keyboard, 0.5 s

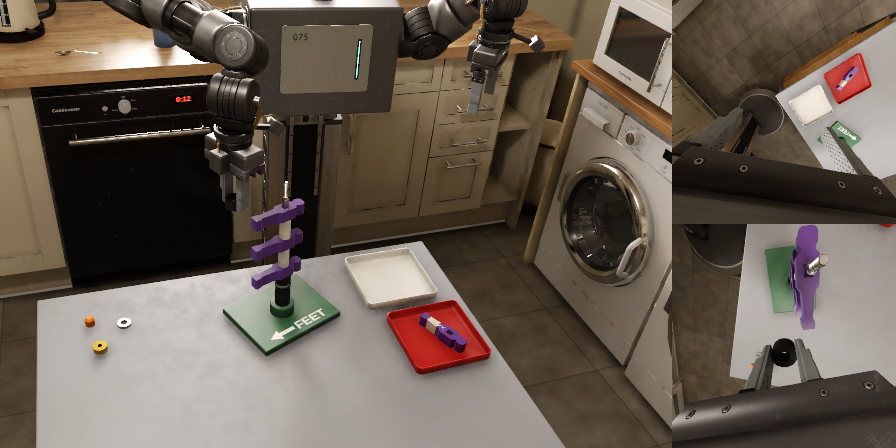R -137 734 1076, 0 100 0, 74 0 -67, 30. L 352 623 1345, 0 100 0, -44 0 -90, 110. Camera 1050, 4 58 81, 100 -7 0

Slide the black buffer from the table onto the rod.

R> d73 r49 w23 q9 x29
